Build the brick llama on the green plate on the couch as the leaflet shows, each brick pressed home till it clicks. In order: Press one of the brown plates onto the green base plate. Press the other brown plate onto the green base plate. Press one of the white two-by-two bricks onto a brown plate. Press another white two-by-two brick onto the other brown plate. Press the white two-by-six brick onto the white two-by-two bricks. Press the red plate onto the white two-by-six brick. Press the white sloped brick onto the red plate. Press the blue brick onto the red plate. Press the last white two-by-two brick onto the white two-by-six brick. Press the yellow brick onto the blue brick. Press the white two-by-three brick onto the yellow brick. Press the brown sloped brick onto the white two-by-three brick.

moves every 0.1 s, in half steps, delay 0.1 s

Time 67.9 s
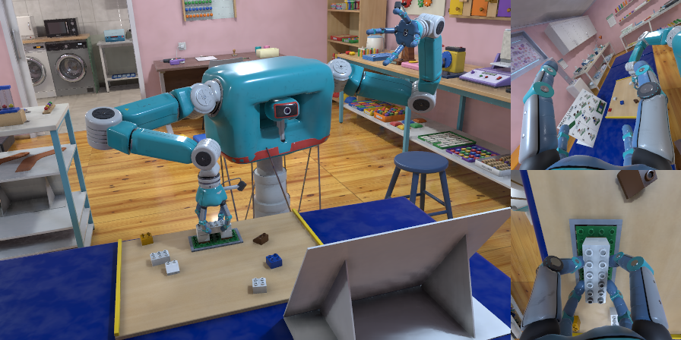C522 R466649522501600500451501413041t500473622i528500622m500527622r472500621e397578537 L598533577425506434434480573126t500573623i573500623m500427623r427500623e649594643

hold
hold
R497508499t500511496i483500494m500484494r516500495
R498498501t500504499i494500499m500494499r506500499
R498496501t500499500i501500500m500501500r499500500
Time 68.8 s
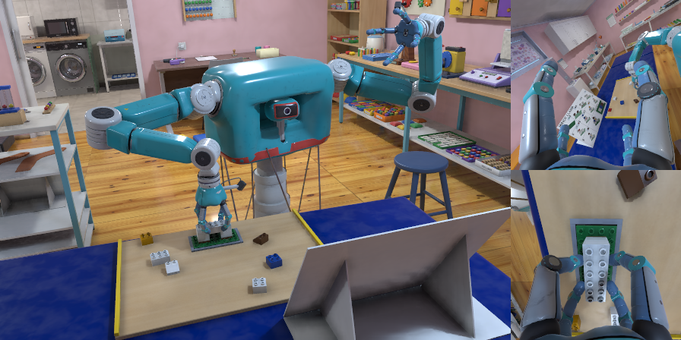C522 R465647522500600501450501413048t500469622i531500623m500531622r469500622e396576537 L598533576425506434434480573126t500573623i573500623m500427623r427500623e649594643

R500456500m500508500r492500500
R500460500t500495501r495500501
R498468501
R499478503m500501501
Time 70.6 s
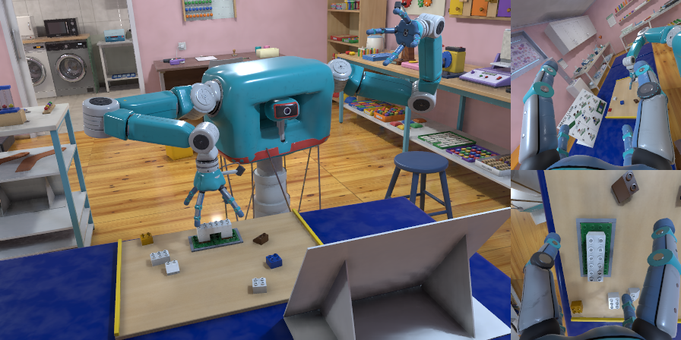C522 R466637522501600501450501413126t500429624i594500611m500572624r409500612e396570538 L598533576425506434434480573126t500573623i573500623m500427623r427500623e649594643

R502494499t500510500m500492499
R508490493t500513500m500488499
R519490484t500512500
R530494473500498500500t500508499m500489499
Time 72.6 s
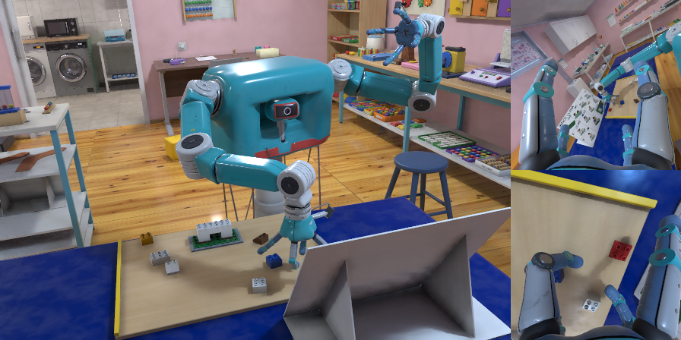C522 R523649470500600501469501405047t500469613i597500608m500529610r404500609e468592515 L598534576425506434434480572126t500573623i573500623m500427623r427500623e649594643

R530512475
R519510484t500500499
R508506490m500501500
hold
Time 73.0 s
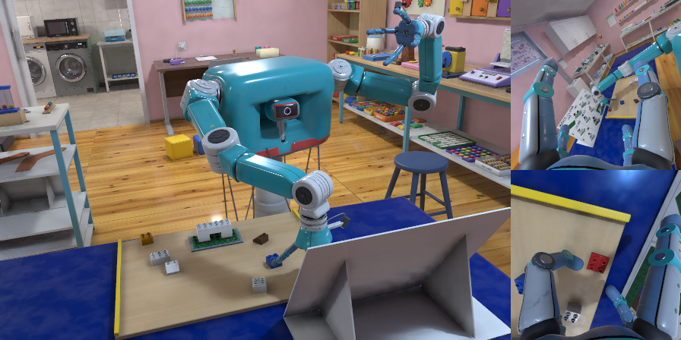C522 R528652465500600501470501405047t500470611i597500608m500529611r405500609e479590517 L598534576425506434434480572126t500573623i573500623m500427623r427500623e649594643

R498498501
hold
hold
hold
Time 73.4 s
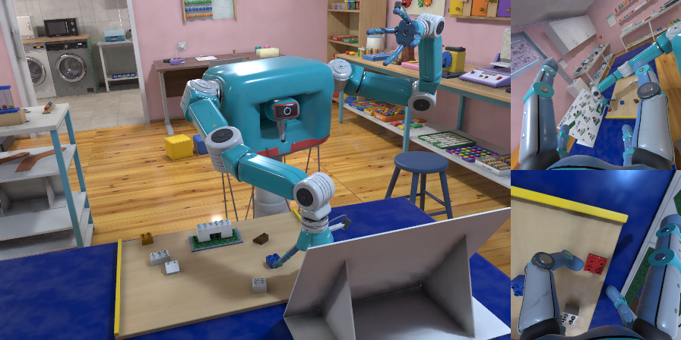C522 R529652465500600500470500405047t500470611i597500608m500530611r405500609e479591517 L598534576425506434434480573126t500573623i573500623m500427623r427500623e649594643

hold
hold
R499494503500518500500m500498500r499500499
R499492503500538500500t500504499i497500502m500493497r501500500
R499492503500554500500t500500501i499500500m500498499r499500499
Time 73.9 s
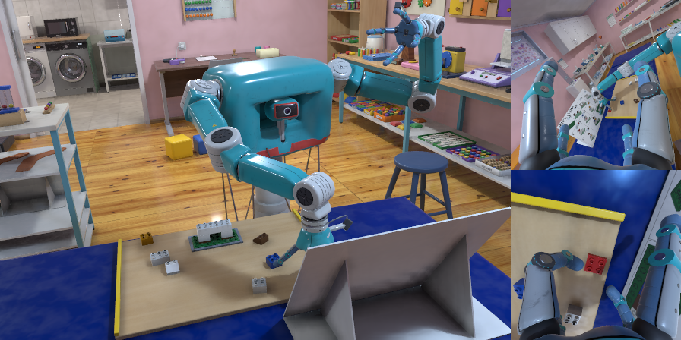C522 R529652465500600500457500410045t500470611i596500609m500528611r405500610e478591517 L598534576425506434434480573126t500573623i573500623m500427623r427500623e649594643

R499494503500564500500t500504498i497500502m500493497r500500499
R499496503501568502500t500500501i502500499m500502502r497500497
R499496503501568502500t500504499i501500500m500497500r498500498
R501496502500570500500t500500501i502500499m500503502r497500497
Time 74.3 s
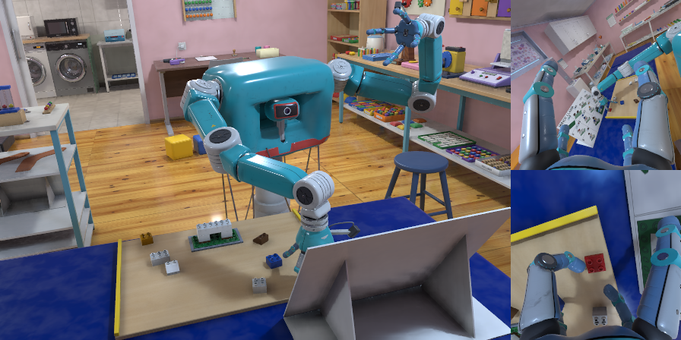C522 R529652465500600500419500441039t500473611i596500609m500526610r407500612e478591517 L598534576425506434434480573126t500573623i573500623m500427623r427500623e649594643

R499498503500568500500
R498500501500556500500i501500499
R498502501500542500500i499500500
R498500501500522500500
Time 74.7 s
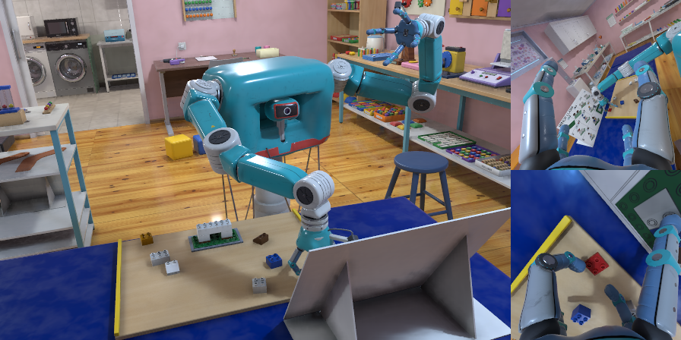C522 R529652465500600500402500480041t500473611i596500609m500527611r408500612e478591517 L598534576425506434434480573126t500573623i573500623m500427623r427500623e649594643

Ri501500499
hold
hold
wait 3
R501500502
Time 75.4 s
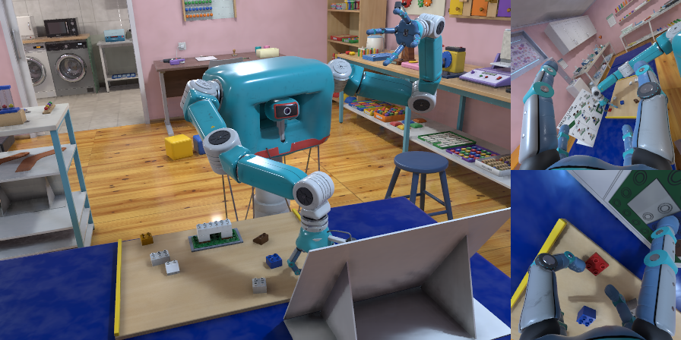C522 R529652465500600500402500483041t500473611i595500610m500527611r408500612e478591517 L598534576425506434434480573126t500573623i573500623m500427623r427500623e649594643

R500504500
R500506500
R498508501
R498510501
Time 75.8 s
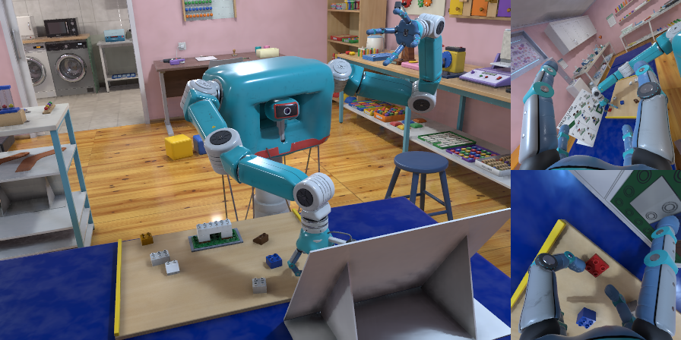C522 R529654465500600499402500482041t500473611i595500610m500527611r408500612e478592518 L598534576425506434434480573126t500573623i573500623m500427623r427500623e649594643

R500508500
R501508502
R499508503i503500497
R498508501i502500498
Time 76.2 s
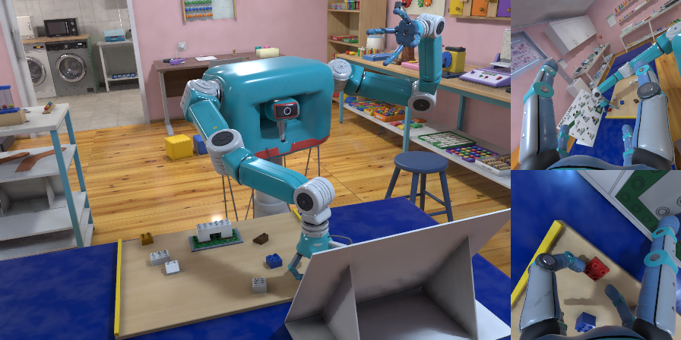C522 R529656465500600499402500482041t500473611i595500610m500527611r408500612e479593518 L598534576425506434434480573126t500573623i573500623m500427623r427500623e649594643

R498508501
R498508501i502500498
R498508501
R499508503
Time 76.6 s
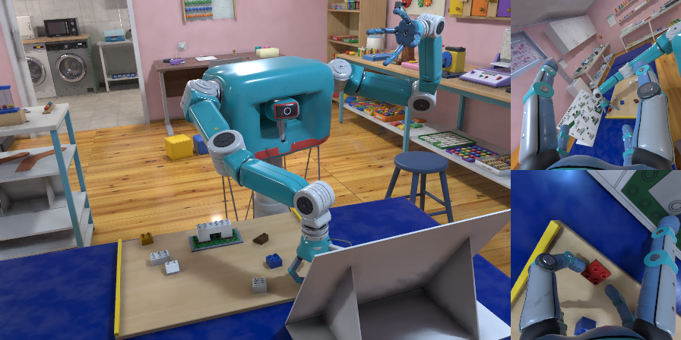C522 R529658465500600499402500482041t500473611i595500610m500527611r408500612e480594519 L598534576425506434434480573126t500573623i573500623m500427623r427500623e649594643

R499508503
R498508501
R500508500
R501508502i502500497
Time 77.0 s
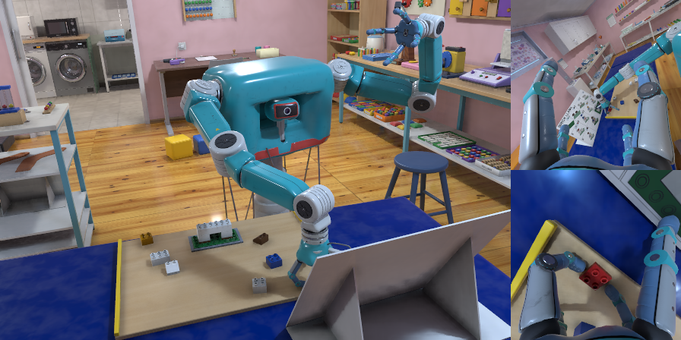C522 R529661465500600499402500482041t500473611i595500610m500527611r408500612e482594519 L598533576425506434434480573126t500573623i573500623m500427623r427500623e649594643

R499496503
Ri503500497r496500497
Ri502500498r496500496
Ri502500498r496500497
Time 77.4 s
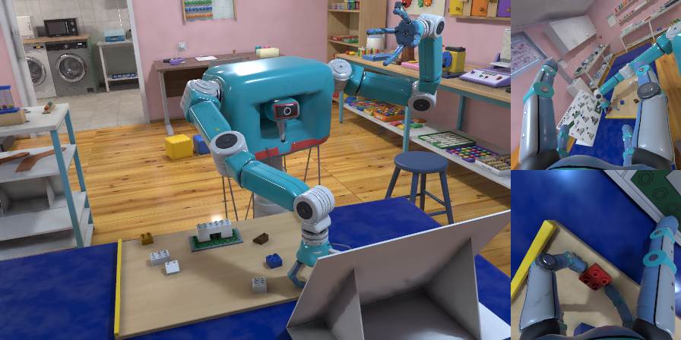C522 R529661465500600500402500482041t500473611i595500610m500527611r407500612e481594519 L598534576425506434434480573126t500573623i573500623m500427623r427500623e649594643

hold
Rr497500497
R500496500t500506500m500495500
R500494500t500512500m500488500r499500499
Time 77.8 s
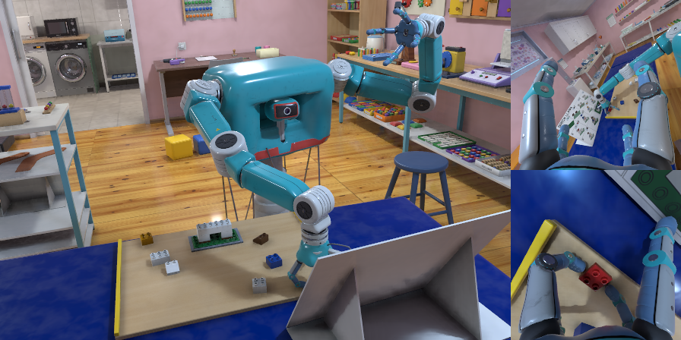C522 R529661465500600500402500482041t500473611i594500611m500527611r404500609e481594519 L598534576425506434434480573126t500573623i573500623m500427623r427500623e649594643

R501490502t500512500
R498492501500502500500t500510500m500488500
R498496501t500498498i502500498m500497497r501500501
Rt500500496i500500499m500495495r504500503
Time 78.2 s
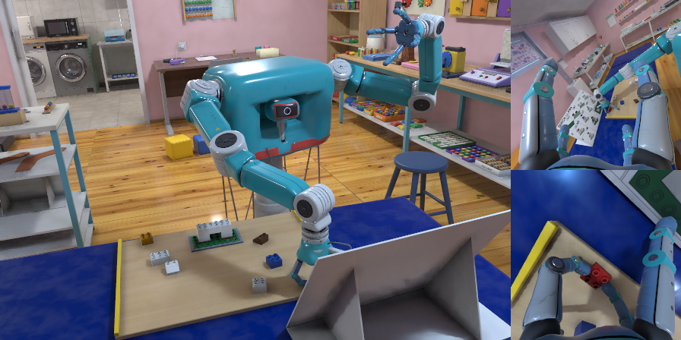C522 R529659465500600500401500483026t500481614i594500611m500521613r403500608e481594519 L598533576425506434434480573126t500573623i573500623m500427623r427500623e649594643

Ri499500500r505500504
Rt500506497i499500501m500492497r505500504
Rt500507498r504500503
Rt500508497i500500499m500491497r505500503
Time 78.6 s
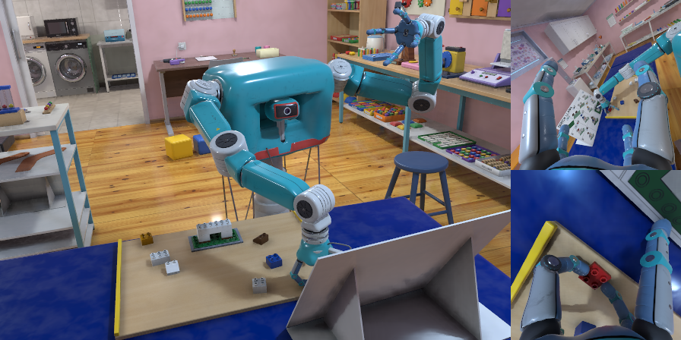C522 R529660465500600500401500483026t500480611i590500614m500519611r408500612e481594519 L598534576425506434434480573126t500573623i573500623m500427623r427500623e649594643

Rt500508496i499500501m500490495r505500504
R498496504t500508495i498500501m500489494r504500503
R492488507t500509495i495500504m500488494r504500503
R485478514500502500500t500509494i496500503m500487492r506500504
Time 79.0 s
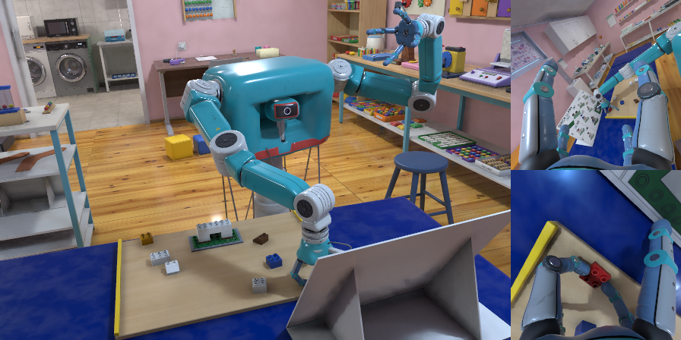C522 R529659466500600500401500483026t500480612i589500614m500520612r413500616e479594518 L598534576425506434434480573126t500573623i573500623m500427623r427500623e649594643

R470472525502512499500t500510494i495500503m500486492r506500503
R458472534502524499500i499500501m500485491r505500503
R450474541501532502500t500510493m500484490r504500502
R448474545501536502500t500511493i502500499r504500502
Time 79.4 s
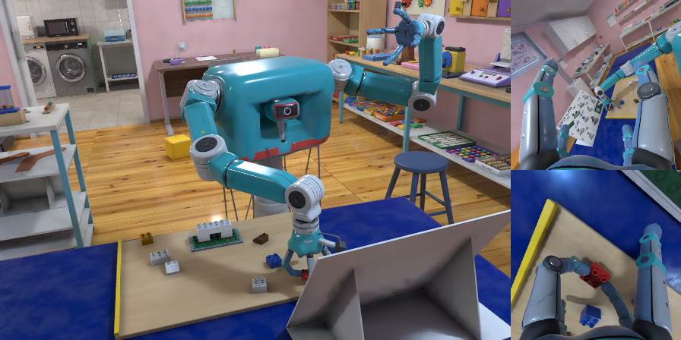C522 R522654471500600500400500496026t500481612i584500618m500520612r419500619e461596515 L598533576425506434434480573126t500573623i573500623m500427623r427500623e649594643

R449476547500536500500
R447478548501536502500r504500502
R447478548503536501500
R447480548503536501500
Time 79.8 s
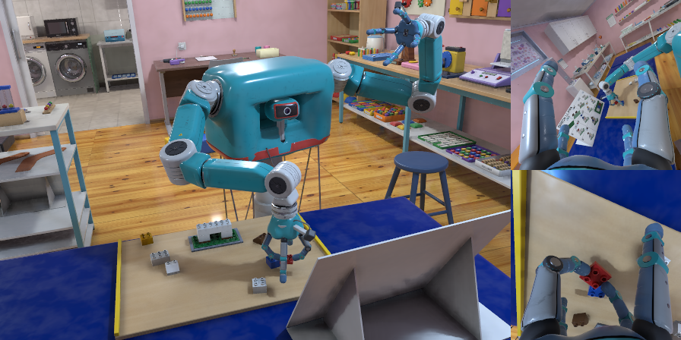C522 R510650481500600500403500523026t500481612i585500617m500520612r423500621e444596516 L598533576425506434434480573126t500573623i573500623m500427623r427500623e649594643

R446480546500538500500e434506514
R446482546500538500500
R447484548501536502500
R447484548503536501500
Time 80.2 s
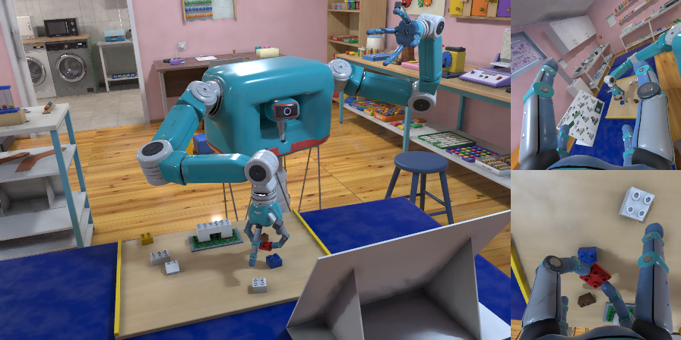C522 R499646492500600499413500550026t500481612i585500617m500520612r424500622e429597519 L598534576425506434434480573126t500573623i573500623m500427623r427500623e649594643

R445484549503536501500
R444484547501536502500
R444486547501538502500
R445488549501538502500
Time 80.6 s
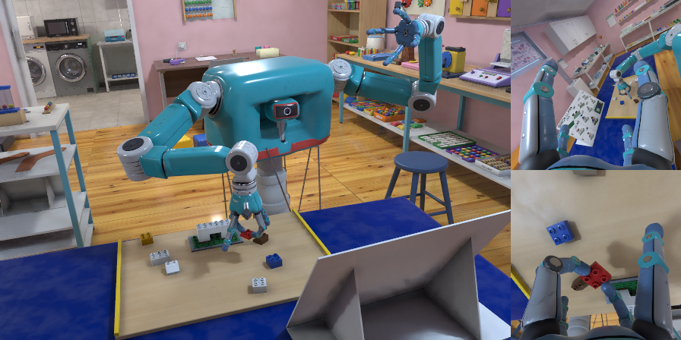C522 R485643503500600500433500574026t500481612i585500617m500520612r425500622e416594524 L598533576425506434434480573126t500573623i573500623m500427623r427500623e649594643

R447488548501536502500
R447490548500536500500
R445492549502536499500
R446496546503536501500
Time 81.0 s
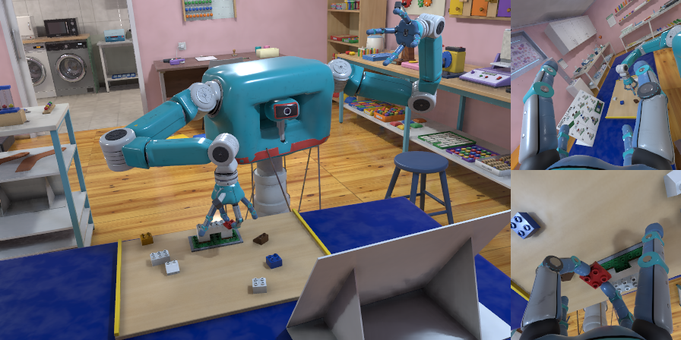C522 R475642513500600500453500588026t500481612i585500617m500520612r425500622e403587532 L598533576425506434434480573126t500573623i573500623m500427623r427500623e649594643

R453500542501532502500
R464504533500526500500
R476508522500516500500
R486510511
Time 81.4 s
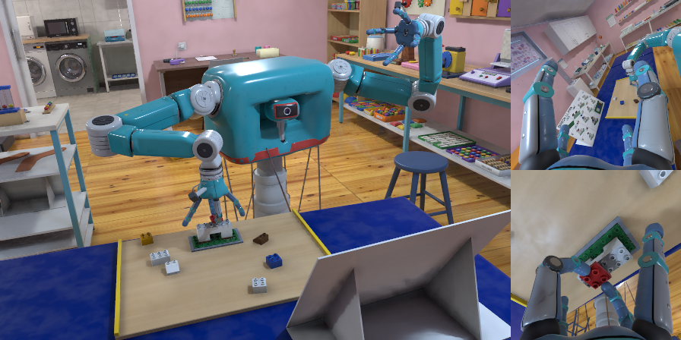C522 R466642521500600500473500596026t500481612i585500617m500520612r425500622e395581538 L598533576425506434434480573126t500573623i573500623m500427623r427500623e649594643

R493504504501502502500
hold
hold
hold
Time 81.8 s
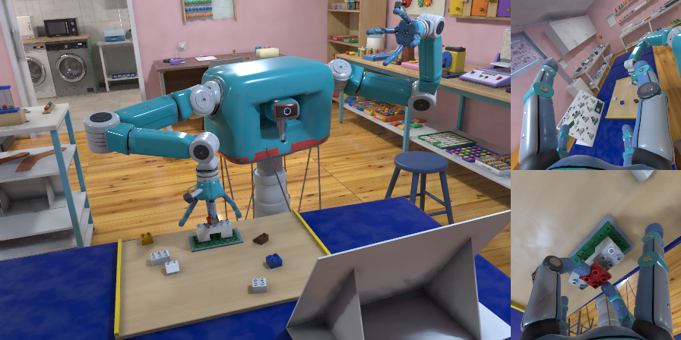C522 R465644521499600501475499597026t500481612i585500617m500520612r425500622e395581539 L598533576425506434434480573126t500573623i573500623m500427623r427500623e649594643

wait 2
R501502502499500498500
R502506503497498499500
R501508502
R500508500
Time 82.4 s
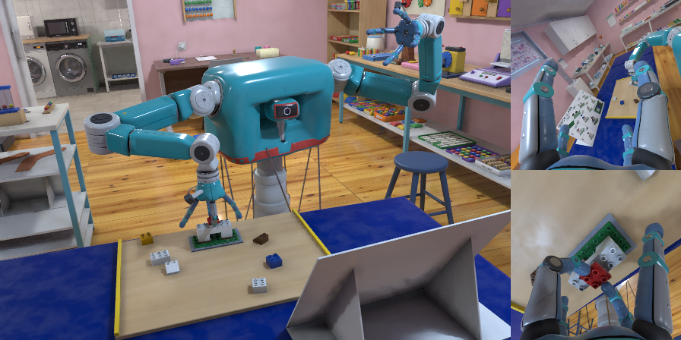C522 R465645522500600500474500597026t500481612i585500617m500520612r425500622e395582539 L598533576425506434434480573126t500573623i573500623m500427623r427500623e649594643

R498510501
R498510501
R498512501
R498516501
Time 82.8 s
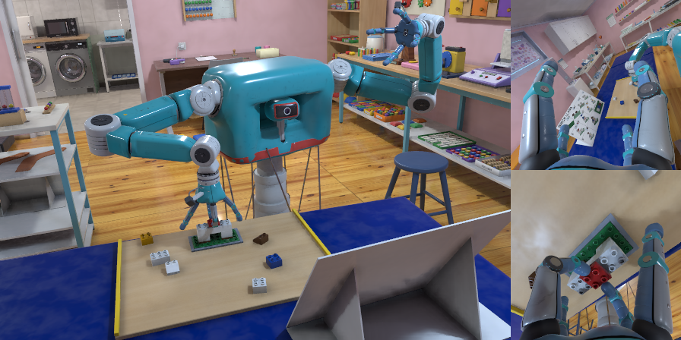C522 R465647522500600499474501597026t500481611i585500617m500520612r425500622e395583539 L598533577425506434434480573126t500573623i573500623m500427623r427500623e649594643

Rt500510494i499500500m500483489
hold
hold
R498504501t500505498m500491496
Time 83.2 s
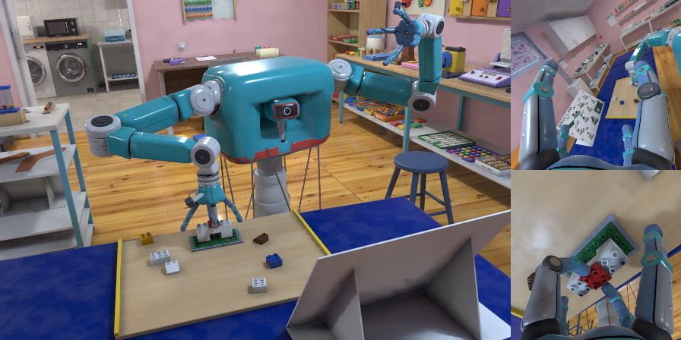C522 R465647522500600499474501597026t500481611i584500618m500520611r425500622e395583539 L598534577425506434434480573126t500573623i573500623m500427623r427500623e649594643

R498498501t500500501i501500500m500499500
R498496501t500498500m500501500
R498494501t500497500m500503500
R501488502t500495500m500505500
R501480502t500493500i504500497m500507500r492500496
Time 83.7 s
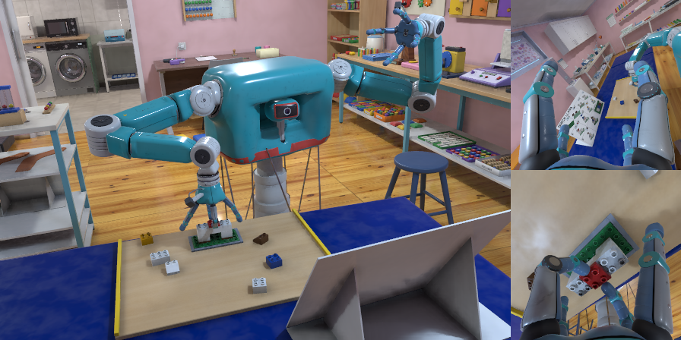C522 R465647522500600500474500597030t500479611i585500617m500522611r425500622e395583539 L598533576425506434434480573126t500573623i573500623m500427623r427500623e649594643

R498468501i507500494r487500493
R498458501r486500492
R500460500i505500496r489500492
R498468501i505500496r492500494
